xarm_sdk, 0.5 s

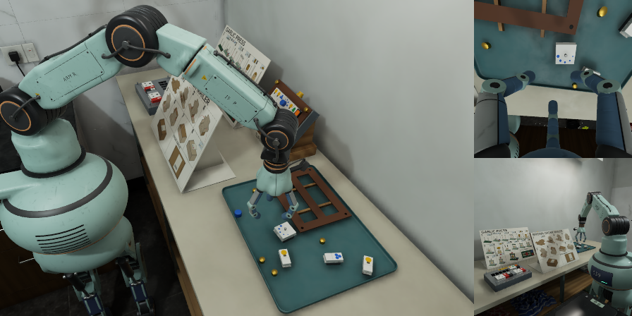R -326 -529 112, 1 1 -100, -94 33 0, 65, tips 0 -41 146, 35 20 147, -35 20 146. Base. Camera -878 -252 792, 73 -24 -64, -32 -95 0
arm.set_servo_cartesian([-326.0, -528.6, 111.9, -179.8, 0.9, -109.4])
arm.set_gripper_position(386)
arm.move_thumb(0.0, -40.5, 146.3)
arm.move_index(34.8, 20.2, 146.8)
arm.move_middle(-34.6, 20.0, 146.5)
base.move(0.0, 0.0, 0.0)

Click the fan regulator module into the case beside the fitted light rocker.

arm.set_servo_cartesian([-346.2, -566.2, 74.2, -180.1, 0.3, -109.4])
arm.set_gripper_position(387)
arm.move_thumb(0.0, -40.6, 146.3)
arm.move_index(34.8, 20.3, 146.7)
arm.move_middle(-34.7, 20.0, 146.4)
